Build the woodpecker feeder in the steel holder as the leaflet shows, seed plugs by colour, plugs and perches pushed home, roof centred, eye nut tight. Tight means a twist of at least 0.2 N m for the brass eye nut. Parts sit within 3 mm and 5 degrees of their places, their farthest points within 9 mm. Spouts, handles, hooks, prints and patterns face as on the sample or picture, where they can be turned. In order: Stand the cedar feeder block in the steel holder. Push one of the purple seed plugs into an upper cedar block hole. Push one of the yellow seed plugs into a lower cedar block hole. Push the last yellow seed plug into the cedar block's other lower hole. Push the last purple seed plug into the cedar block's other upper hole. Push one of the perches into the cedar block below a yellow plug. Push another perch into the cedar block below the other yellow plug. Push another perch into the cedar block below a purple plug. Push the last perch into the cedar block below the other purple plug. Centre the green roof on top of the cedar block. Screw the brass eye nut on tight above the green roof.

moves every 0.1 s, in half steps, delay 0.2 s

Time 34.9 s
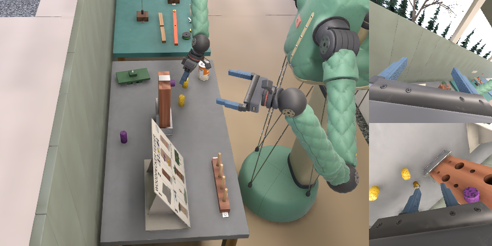C546 R513832642466590473471463412049e539722768 L541709495408507538536478591110e666806480

R501540526495516466500e502526511
R501542526497518467500
R501544526499518468500
R500544523499520468500
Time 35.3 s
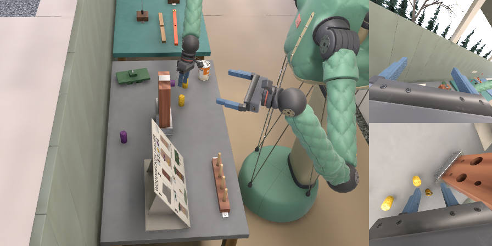C546 R513841648487595472452470418049e540727772 L541709495408507538536478591110e666806481

R501544522499522468500
R502544520500522470500
R503544516500522470500
R504542512501522473500
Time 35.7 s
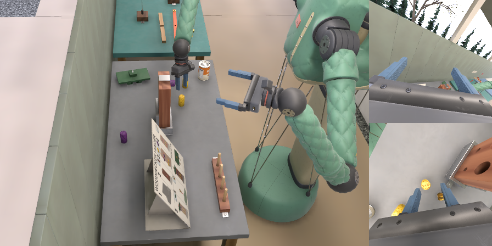C546 R513851652507596472434483426049e540737774 L541709495408507538536478591110e666806480

R506532506501518479500
R505522504499514485500
R504512501
hold
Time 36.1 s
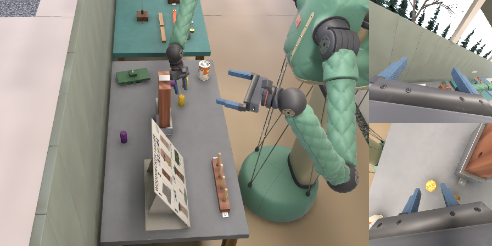C546 R513859655521593470422498438049e541746774 L541709495408507538536478591110e666806481

R502498501
hold
R501502503
R501518498e495510485
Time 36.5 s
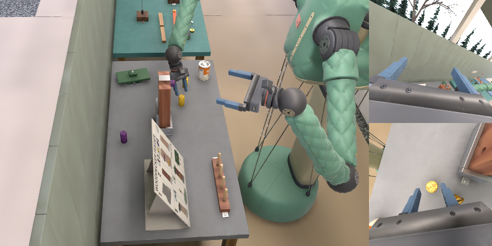C546 R514861655523592469420500440049e541748774 L541709495408507538536478591110e666806481

R501536496500502500500e493520478
R503536497
R504526499
R504512499
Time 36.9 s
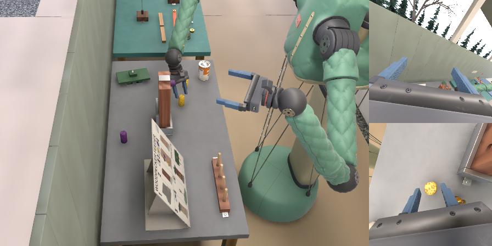C546 R513866654523592469419500441049e540750772 L541709495408507538536478591110e666806481

hold
hold
R502498501500500500477
hold
hold
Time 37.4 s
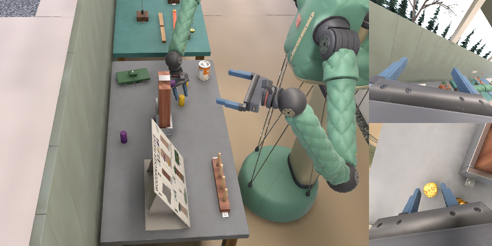C546 R514869654523592469419500441049e540752771 L541709495408507538536478591110e666806481

R501498503
hold
hold
hold
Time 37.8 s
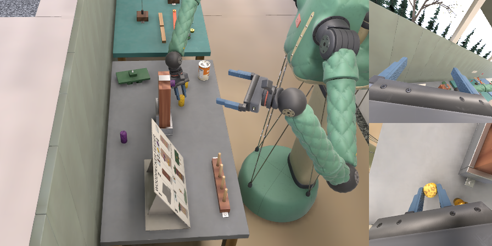C546 R514869653523592469419500441031e540752771 L541709495408507538536478591110e666806481

hold
R502484501494506500500
R500470500487512500500
R500470500480518502500
R501476498475524499500
R500480500471528498500
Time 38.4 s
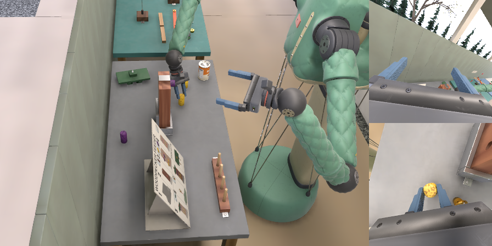C546 R514866653522591464417498444031e542752774 L541709495408507538536478591110e666806481

R498482499470528500500
R499482502470528500500
R499480502473528499500
R501480504473528499500
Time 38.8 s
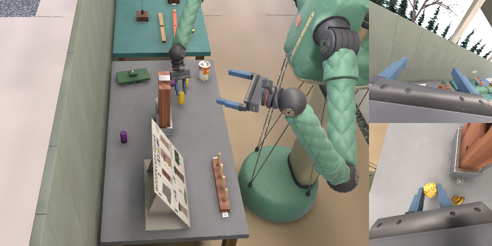C546 R513862653513582444408489463031e548757786 L541709495408507538536478591110e666806481

R501480504470528500500
R500482506470528500500
R501482504472528501500
R499482502472528501500
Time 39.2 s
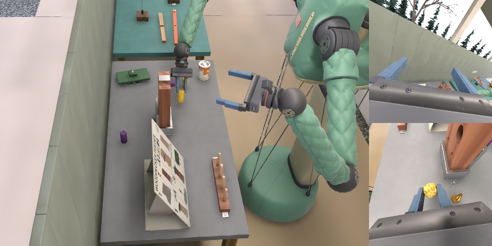C546 R513858653499568427402484486031e557763796 L541709495408507538536478591110e666806481

R502482501471526498500
R502482501471528498500
R503482499472528501500
R503482497472528501500
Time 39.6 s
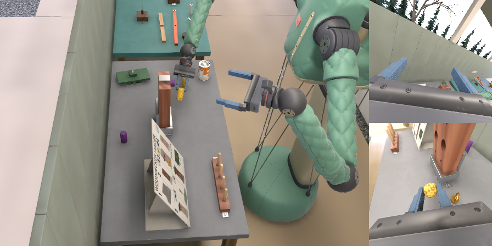C546 R512855653484552416402484509031e564769803 L541709495408507538536478591110e666806481

R502484494470528500500
R505484491470528500500
R506484489472526501500
R503484486473528499500
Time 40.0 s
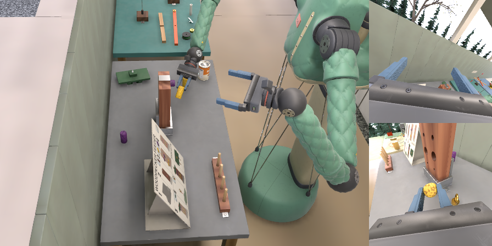C546 R512851652466534412406489533031e569776806 L541709495408507538536478591110e666806481

R504486482471528498500
R505486480470528500500
R505488480472528501500e509560474
R504488476472528501500e504560465
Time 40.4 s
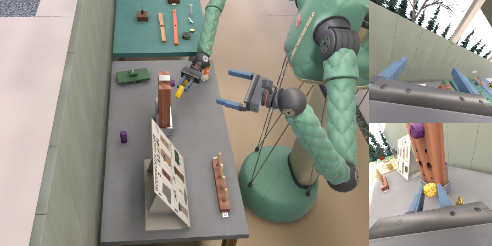C546 R513848649448517416415499552031e573787805 L541709495408507538536478591110e666806481

R504488472472528501500e505566457
R506492470470528500500e507572450
R505492468470528500500
R506492464472528501500
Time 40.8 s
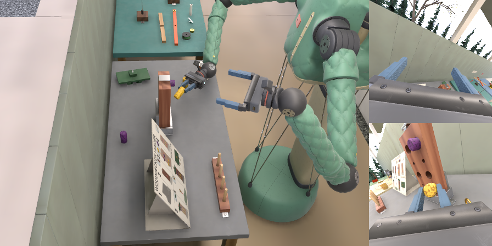C546 R513846644432501427427511568031e575800798 L541709495408507538536478591110e666806481

R506492464473528499500
R506492464473528499500e509570427
R506494460470528500500e508572418
R506496460472526501500e512570413
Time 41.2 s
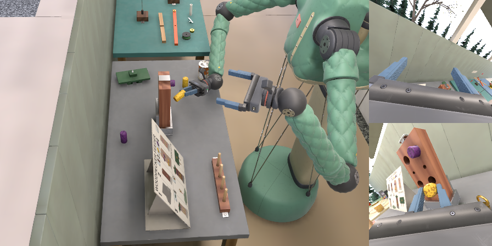C546 R514845636418487444443527577031e578816786 L541709495408507538536478591110e666806481

R507498458473528499500e518570409
R507496458471528498500e518566400
R507496458472528501500e521562399
R505498457472528501500e523558394
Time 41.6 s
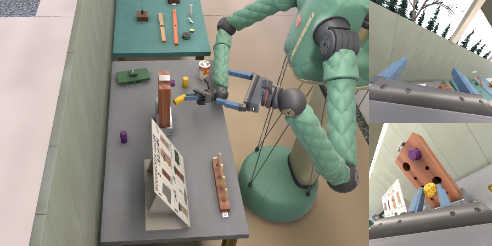C546 R515844627409478466459544580031e581831768 L541709495408507538536478591110e666806480

R505498457473528499500e523552394
R503498461471528498500e524546392
R502500465473528499500e524538396
R502500471473526499500e525532401
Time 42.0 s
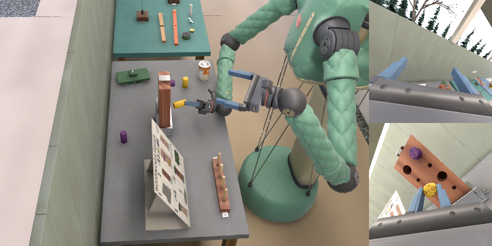C546 R515844617404474490476560576031e586844747 L541709495408507538536478591110e666806480

R498500476473526499500e523526406
R494500487478522501500
R491498495485514501500
R494498500
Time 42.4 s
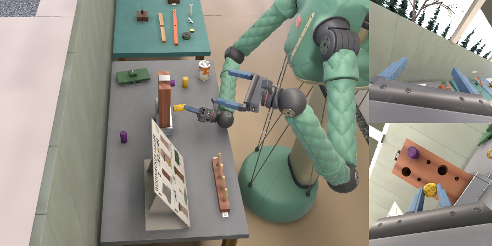C546 R515845611404476515491575566031e591851726 L541709495408507538536478591110e666806480

R499498502498502499500
hold
hold
R497500501499500502500
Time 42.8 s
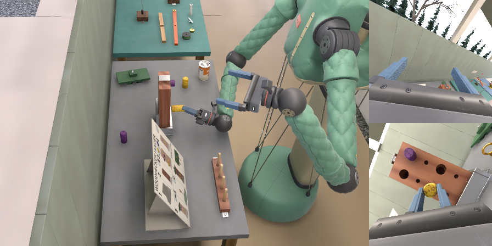C546 R513845610405477523495579561031e592852720 L541709495408507538536478591110e666806480

R492500499499502502500
R489498500
R489496502
R482498502
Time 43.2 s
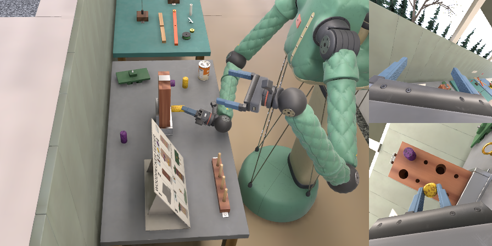C546 R512845609406476524495579561031e592852719 L541709495408507538536478591110e666806480

R478498501
R475498499
R470498502e482486491
R466496501
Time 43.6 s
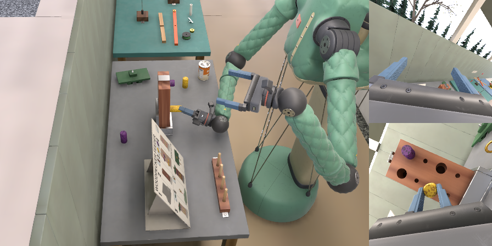C546 R509845609406476524496579561031e591851718 L541709495408507538536478591110e666806480

R463496502
R468498501
R470496502
R478496503
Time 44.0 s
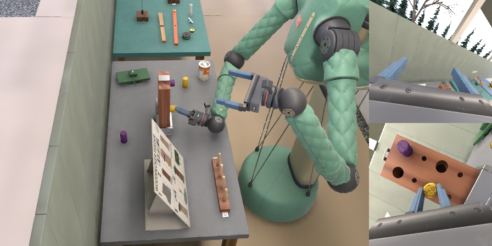C546 R503845609406476524496579561031e589849717 L541709495408507538536478591110e666806480

hold
hold
hold
R492496504
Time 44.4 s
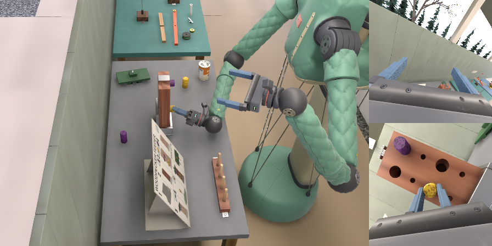C546 R501845608406476524495579561031e588849716 L541709495408507538536478591110e666805480

R499496504500500500515
hold
hold
R499496504
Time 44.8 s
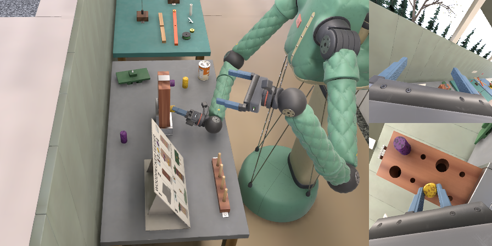C546 R501845608406476524495579561031e588849716 L541709495408507538536478591110e666805480

hold
hold
R504498501
hold
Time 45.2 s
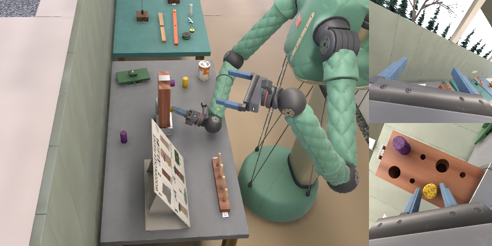C546 R500845609406476524496579561046e588849716 L541709495408507538536478591110e666806480

hold
R525502501501498498500e503504503
R545506503505496493500e514510515
R543508517508492484500e516510538
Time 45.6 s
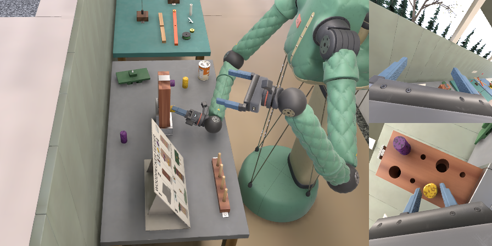C546 R501845609406476524496579561046e588849716 L541709495408507538536478591110e666806480

R525506532513488475500e512506557
R512506545514486471500e507500568
R509506552515486469504e505496576
R508506556517486470500e502492577
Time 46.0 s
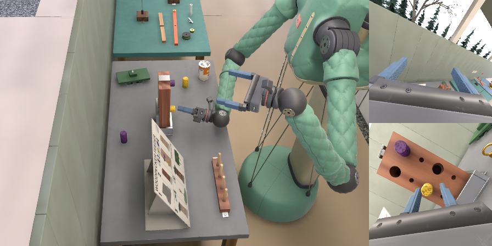C546 R508847613402489516502575567046e591851725 L541709495408507538536478591110e666806480

R507506558517486470500e502488577
R508506562515488471500e500482577
R508506562515488471500e498478576
R506508566515486469500e498476578
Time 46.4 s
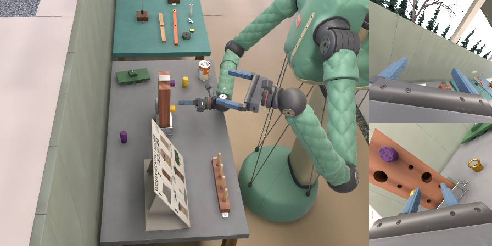C546 R510849625401510505511565576050e592849742 L541709495408507538536478591110e666806480

R506506566515486469500e496472577
R508506567515486469500e495466575
R509506565515486469500e492464569
R509508569515486469500e492460571
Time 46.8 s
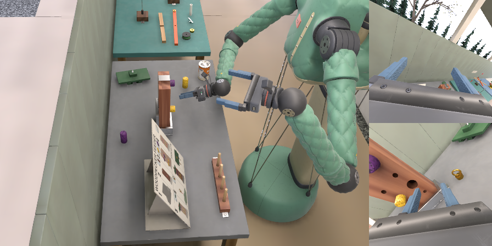C546 R511851638405532498516552584050e592844760 L541709495408507538536478591110e666806480

R510508567515488469500e491458567
R511506570515488469500e492454565
R512508568515486469500e492452563
R512508568515486469500e493452561
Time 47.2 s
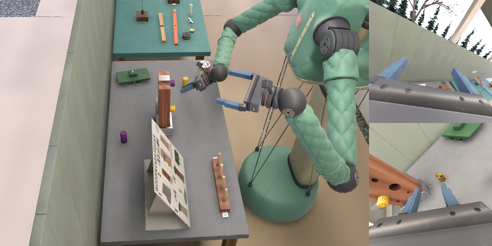C546 R513853653416553494517538591050e591835776 L541709495408507538536478591110e666806480

R513508570515486469500e494450559
R514508569515486469500e493450555
R513510570517486470500e495448551
R515510571517486470500e496450547
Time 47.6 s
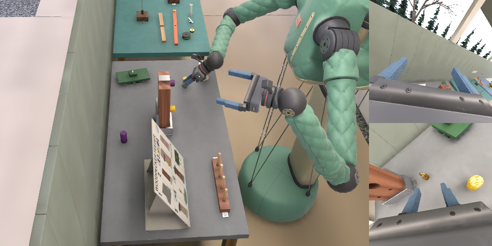C546 R516855667430571493514524596050e590825790 L541709495408507538536478591110e666806480

R515510571516486467500e497452544
R516512569515486469500e499456540
R516514563514488471500e499462534
R514518552511490476500e500472523
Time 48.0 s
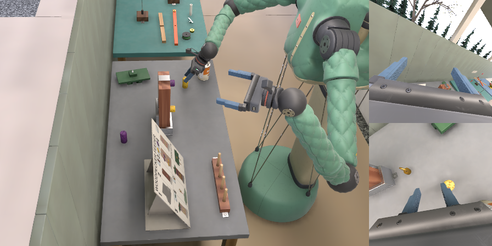C546 R518857682449586496508509599050e590814801 L541709495408507538536478591110e666806481

R506518536508494484500
R503512520505498491500
hold
hold
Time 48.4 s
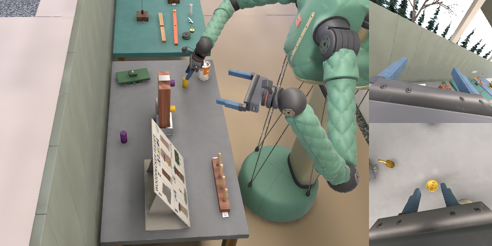C546 R520861691463593500502501600050e590808807 L541709495408507538536478591110e666806481

hold
R497520503
R490540503500498500500
R492540504
R495526502
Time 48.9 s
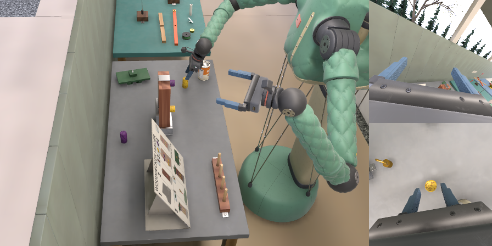C546 R520863692463593500502500600050e590808807 L541709495408507538536478591110e666806481

R497512501
hold
hold
R502498501500500500477
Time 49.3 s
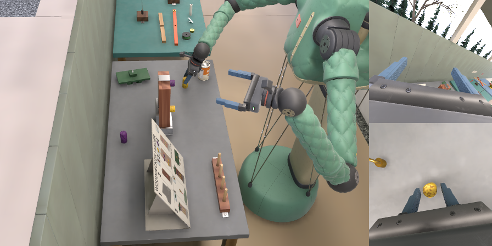C546 R518869692464593500501500600050e591810806 L541709495408507538536478591110e666806481

hold
hold
hold
hold
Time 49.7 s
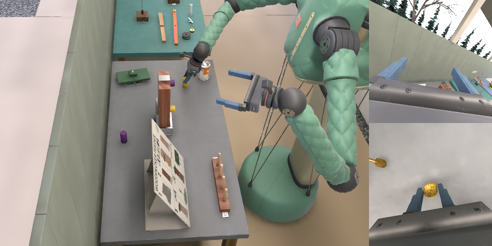C546 R518869692464593500501500600031e591810805 L541709495408507538536478591110e666806481

hold
R500482500502498507500
R497468497505494517500
R495468485508490524500
R492474469510488531500e485506482
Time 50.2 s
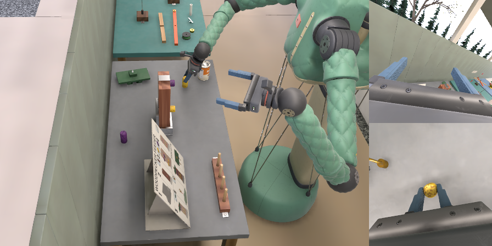C546 R518867691460592501500499600031e591810806 L541709495408507538536478591110e666806481

R488478455509488535500e480514472
R490478445509486535500e477520462
R491480437511486536500e476526453
R492482433511486534500e476526449
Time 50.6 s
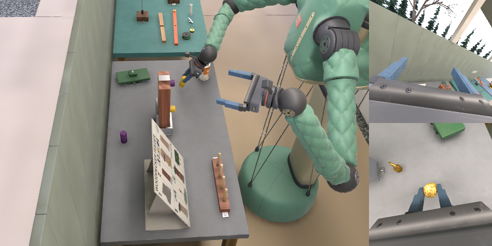C546 R516862684440580503492491599031e588811803 L541709495408507538536478591110e666806481

R493484432511486536500e476526447
R494482434511486536500e478524450
R497482435511486536500e478524450
R499482438509488533500e479520450
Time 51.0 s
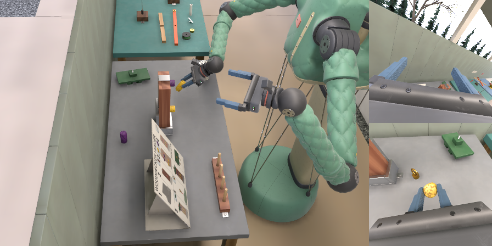C546 R513858669421562501486480597031e583816792 L541709495408507538536478591110e666806481

R499484438509488533500e481518453
R500482441511486536500e480514455
R501484443511486536500e481512459
R502482446509486533500e482508462
